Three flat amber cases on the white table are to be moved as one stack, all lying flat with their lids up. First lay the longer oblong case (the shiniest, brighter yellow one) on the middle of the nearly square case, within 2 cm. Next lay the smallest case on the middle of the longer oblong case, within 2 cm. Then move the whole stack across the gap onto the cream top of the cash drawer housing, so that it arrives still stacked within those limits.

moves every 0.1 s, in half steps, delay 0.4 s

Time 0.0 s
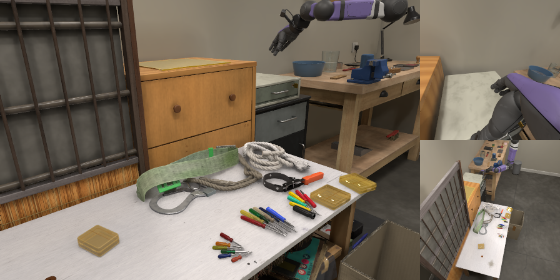C519 R574521608451587509503491600093t515490622i521603619m504605623r487605619l472601598e672482555

hold
R500502492491496498500
R499504480481490497500
R498506457480480493500
R497510433489468488500
R500516401498456484500
R505518381505446480500
R510520368509440479500
R513522365511436479500
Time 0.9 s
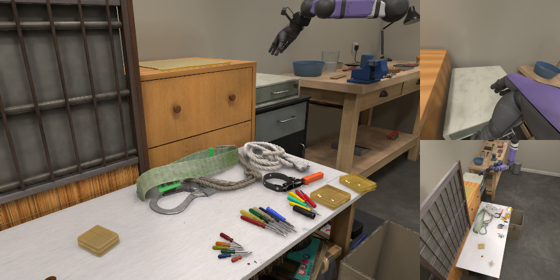C519 R573522602454588495493502600093t515490622i521603619m504605623r487605619l472602598e673482555

R520524365511436479500
R524522366514436480500
R528522365516436482500
R529522363519436485500
R531522362521436486500
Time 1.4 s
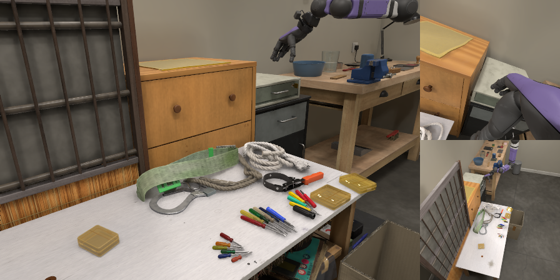C519 R576527571475596484447501585093t515490622i521603619m504605623r487605619l472602598e681482555

R536522363524438488500
R536520363526440489500
R538520363527440493500
R540516362528440495500
R544514363529442499500
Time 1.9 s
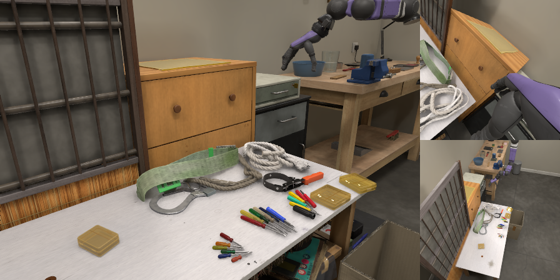C519 R585533537496600494411500545093t515490622i521603619m504605623r487605619l472602598e683482557

R546512363529444501500
R551512366530446505500
R553510367531448507500
R558508368529452509500
R557506383525458510500
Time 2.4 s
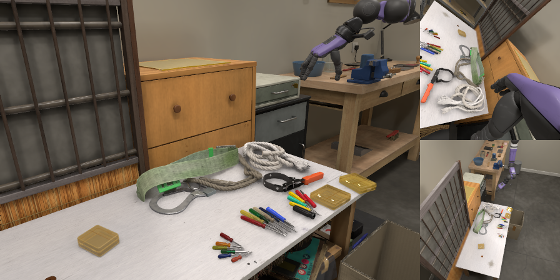C519 R595537504497598518400498494093t515490622i521603619m504605623r487605619l472602598e676482550

R552504402521464511500
R539504433515474509500
R526502454508484506500
R515502478505492503500
R506500490
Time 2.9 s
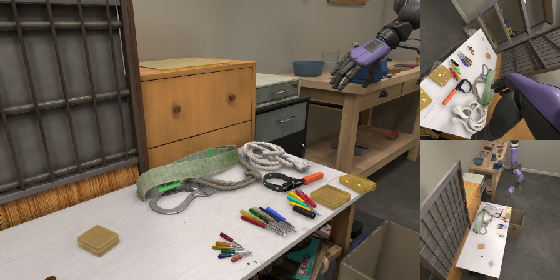C519 R608539473478590538411498454093t515490622i521603619m504605623r487605619l472602598e674479532

R500500498500498500500
hold
hold
hold
R500506500
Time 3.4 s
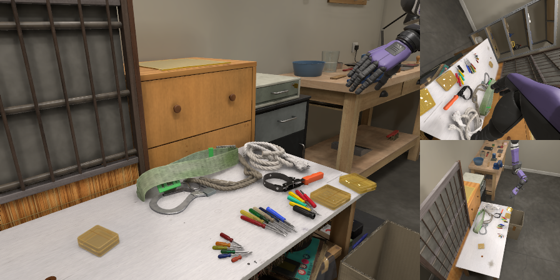C519 R612540465470586541417497444093t515490622i521603619m504605623r487605619l472602598e675477525

R500514500e500514500
R500526500e500528500
R500536500e500542500
R500544500e500544500
R500552500e500546500
R500558500e500544500
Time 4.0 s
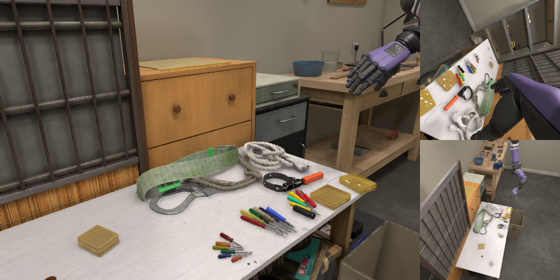C519 R612541465470587540417497444093t515490622i521603619m504605623r487605619l472602598e675478525

R500552500e500544500
R500546500e500544500
R500540500e500544500
R500542502e500544500
R500540500e500544500
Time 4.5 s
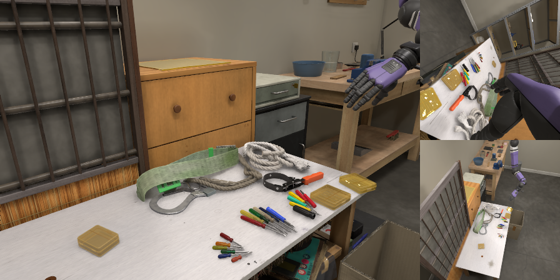C519 R612553465470587540417497444093t515490622i521603619m504605623r487605619l472602598e675489525

R500544500e500544500
R500542500e500544500
R500546500e500544500
R500544500e500544500
R500544500e500544500
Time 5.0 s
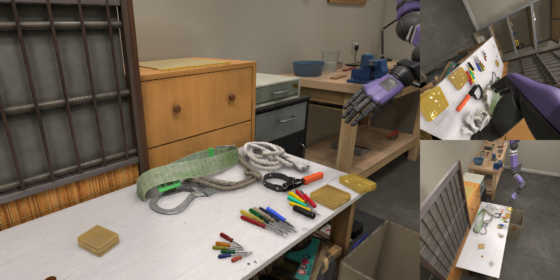C519 R612564465470587540417497444093t515490622i521603619m504605623r487605619l472602598e675500525

R500542500e500544500
R500544500e500544500
R500544500e500544500
R500544500e500544500
R500542500e500544500
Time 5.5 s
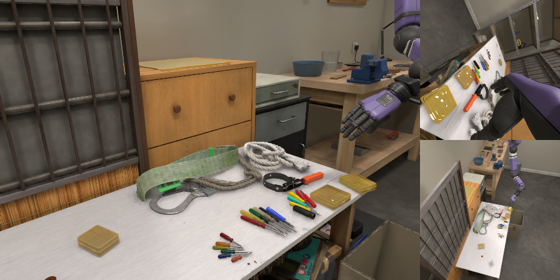C519 R612575465470587540417497444093t515490622i521603619m504605623r487605619l472602598e675511525

R500542500e500544500
R500544500e500544500
R500544500e500544500
R500544500e500544500
R500540500e500544500
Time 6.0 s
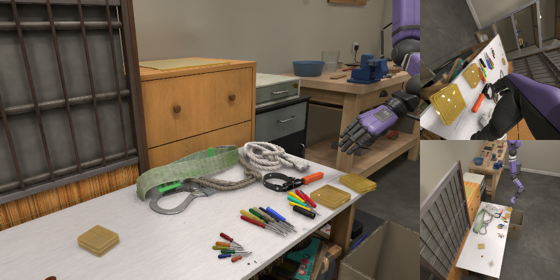C519 R612586465470587540417497444093t515490622i521603619m504605623r487605619l472602598e675522525

R500532500e500544500
R500520500e500534500
R500510500
hold
hold
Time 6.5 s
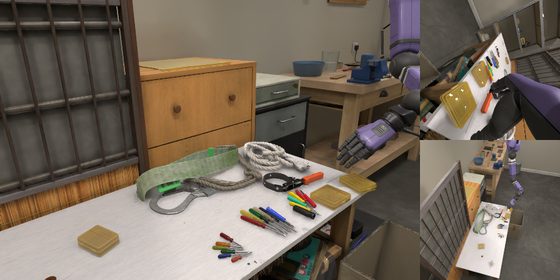C519 R612597465470587540417497444093t515490622i521603619m504605623r487605619l472602598e675533525

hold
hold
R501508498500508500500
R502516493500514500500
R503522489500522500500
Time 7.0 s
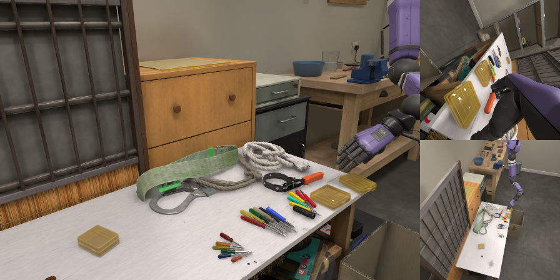C519 R612599465470587540417497444093t515490622i521603619m504605623r487605619l472602598e675537525

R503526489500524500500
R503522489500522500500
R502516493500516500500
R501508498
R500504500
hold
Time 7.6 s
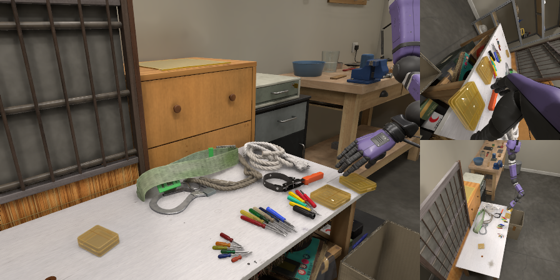C519 R613604463475587544411497455093t515490622i521603619m504605623r487605619l472602598e675534516

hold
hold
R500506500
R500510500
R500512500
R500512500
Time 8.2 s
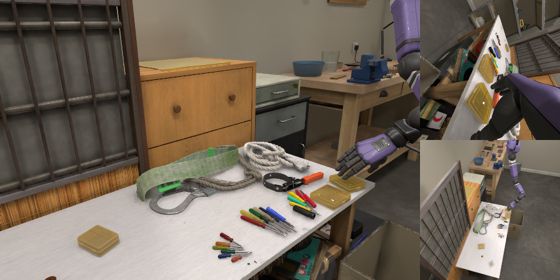C519 R613606462479586545408497462093t515490622i521603619m504605623r487605619l472602598e674531511

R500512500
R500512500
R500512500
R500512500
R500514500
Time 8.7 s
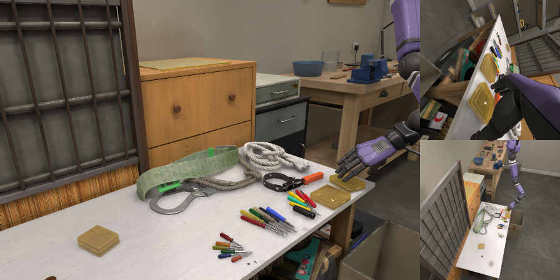C519 R613608462478586545408497462093t515490622i521603619m504605623r487605619l472602598e674531510

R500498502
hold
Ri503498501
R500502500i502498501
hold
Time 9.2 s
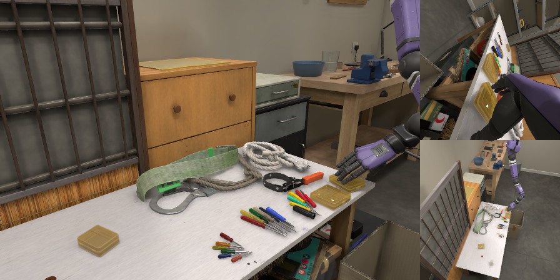C519 R613610462478587545408496462093t515490622i519605618m504605623r487605619l472602598e674530509

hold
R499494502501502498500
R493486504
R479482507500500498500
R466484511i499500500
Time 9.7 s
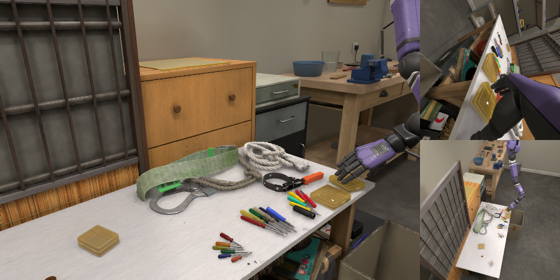C519 R613610462478587545408497462093t515490622i521604619m504605623r487605619l472602598e674531510

R466488511500498500500i499501500
R475494506
hold
R497500503
hold
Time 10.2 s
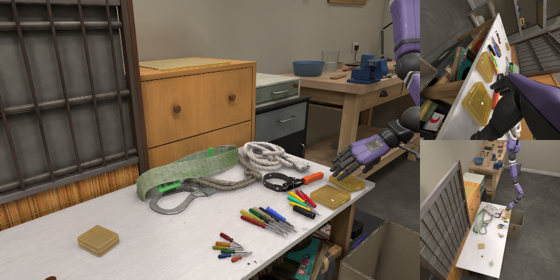C519 R609606464479587545407498462093t515490622i522603619m504605623r487605619l472602598e673531512

hold
hold
R500502500
R500506500
R498510500
R498512500
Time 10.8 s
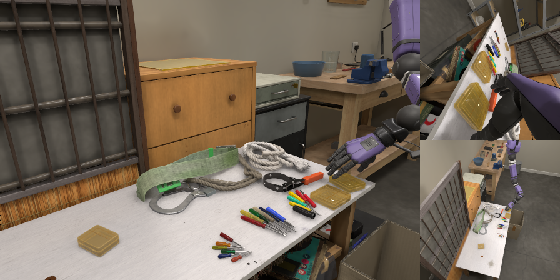C519 R606606465479587545408498461093t515490622i522603619m504605623r487605619l472602598e671532513

R498514500
R500512498
R500512500
R500512498
R500512500
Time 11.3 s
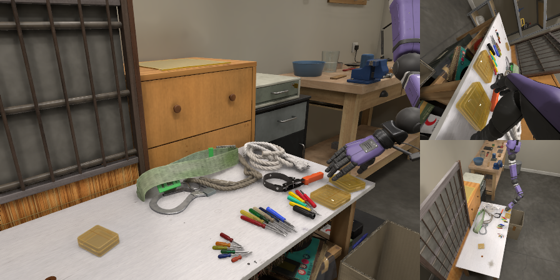C519 R606608465479587545408498461093t515490622i522603619m504605623r487605619l472602598e671532512

R500512500
R500512500
R500512500
R500510500
R500512500
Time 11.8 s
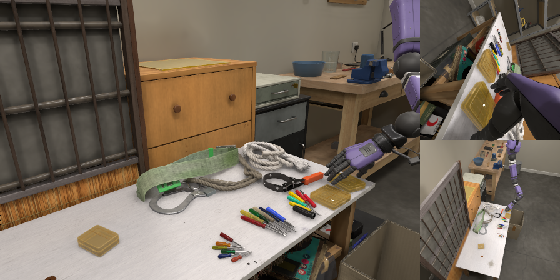C519 R606611464479587545408498462093t515490622i522603619m504605623r487605619l472602598e671531511

R500512500
R500512500
R500498502
Rt504502501
hold
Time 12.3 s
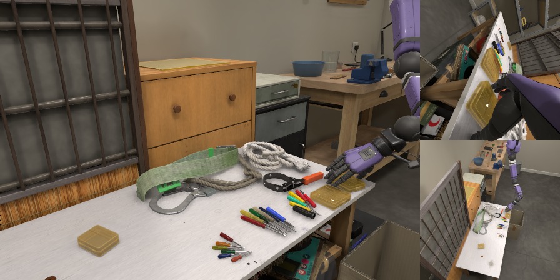C519 R606614464479587545408498462093t514489622i522603619m504605623r487605619l472602598e670530510

hold
Rt501500500
hold
R498498500t501508500i499493502m500492500r500493500l500495503
R498494500500502502500t500512500i499489503m500488500r500488500l500492504
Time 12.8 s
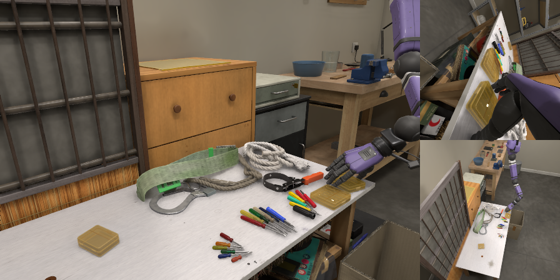C519 R606614464479587545408498462093t515490622i522603619m504605623r487605619l472602598e670530510

R498494500t500512500m500488500r500489500l500491504
R500496500t500511500i500491502m500488500r500490500l501491504
Rt500510500i500491501m500490500r500490500
Rt500506500i500498500m500498500r500494500l500495502
Rt500511500i500496501m500499500r500496500l500497501
Rt501519499i500494501m500497500
Ri500491501
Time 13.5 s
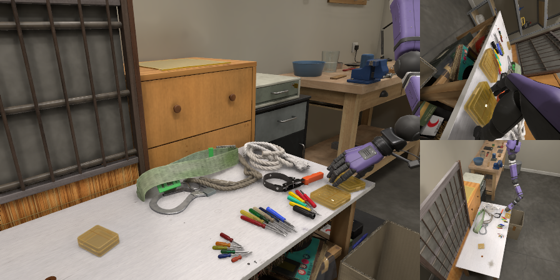C519 R606613464479586546407497462074t515502622i521592622m504592623r488593620l472592603e670530509

Rt501518498i500488501m500493499r500498500l500498501
hold
hold
Rt502518498
hold
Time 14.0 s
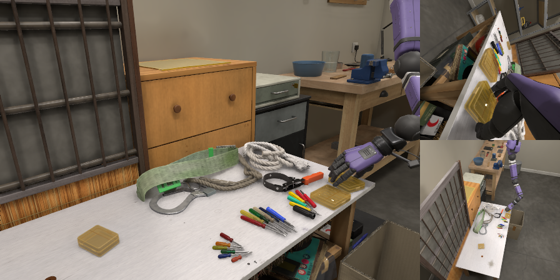C519 R606613465479586546407497462067t515508622i521590622m504589623r488586620l472587605e670530510

hold
R500490500
R500482498500498500500
R497476495500488500500
R492476492500476500500
R487476489500464500500
R482480486500454500500
R482482484500448500500
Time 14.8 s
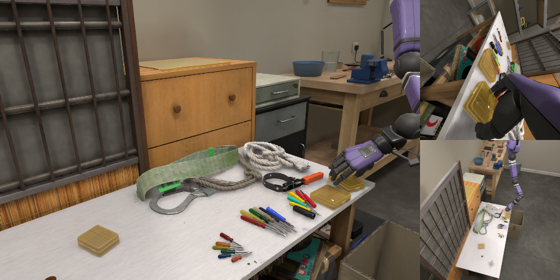C519 R606611464479586546408497462066t515508622i521589623m504588623r488585620l472585606e671531511

R480486485500446500500
R481488482498446500500
R479490483498448500500
R480492485498448500500
R480492485500450500500
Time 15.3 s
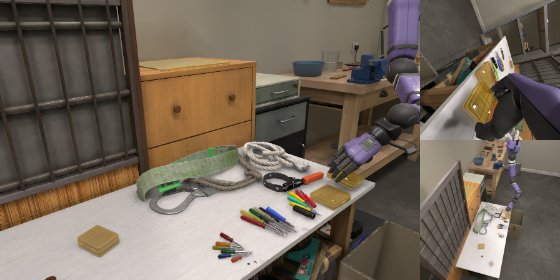C519 R602605461466586537424498435066t515508622i521589623m504588623r488585620l472585606e672537526

R482492484500452500500
R482492484498452500500
R482494486498454500500
R481494488500454498500
R480492485500454498500
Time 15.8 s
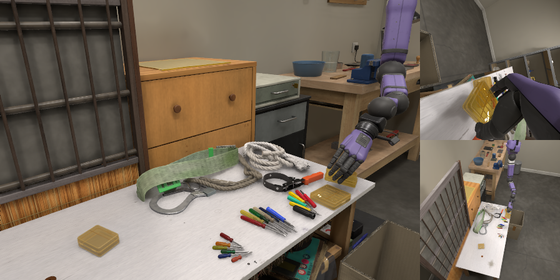C519 R597603456453586519460498408066t515508622i521589623m504588623r488585620l472585606e672541540

R478492485500454498500
R478494487500452498500
R478492485500450500500
R476490485500450500500
R478492485500450498500
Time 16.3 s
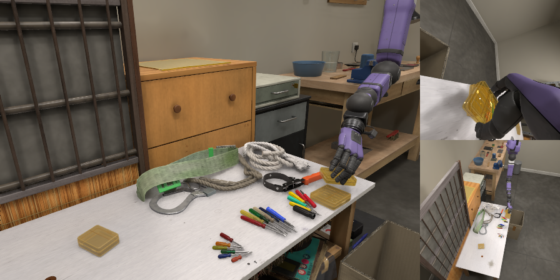C519 R592601451450586498500498400066t515508622i521589623m504588623r488585620l472585606e667541542

R478492487500456498500
R483494488500464498500
R492496492501476498500
R495498495501484498500
R496498499
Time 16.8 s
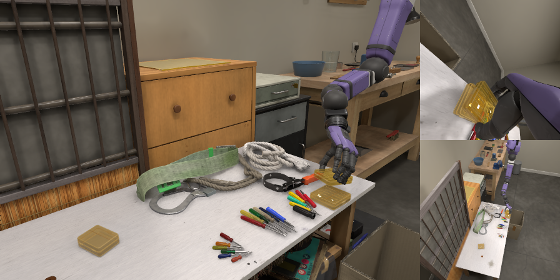C519 R588599447454586478541498409066t515508622i521589623m504588623r488585620l472585606e651536536

hold
hold
hold
hold
R503508495500502500500
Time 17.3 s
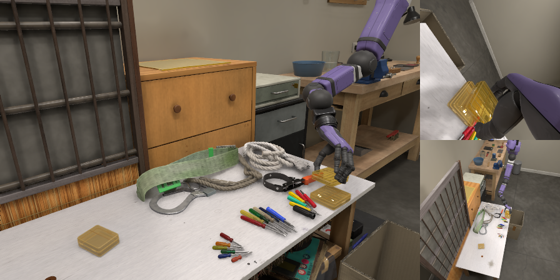C519 R585598445461587469559498419066t515508622i521589623m504588623r488585620l472585606e638530531

R504518491500506500500
R505530488500508500500
R505534488500510500500
R502534493
R503530497
R498520500
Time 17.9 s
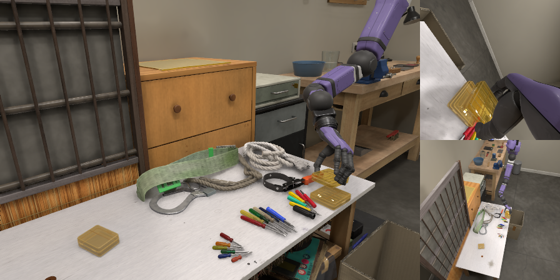C519 R585599444460587470557498418066t515508622i521589623m504588623r488585620l472585606e639530531

R498512500
R500506500t500518498i500491501
hold
hold
Rt500509499i500495500m500497500
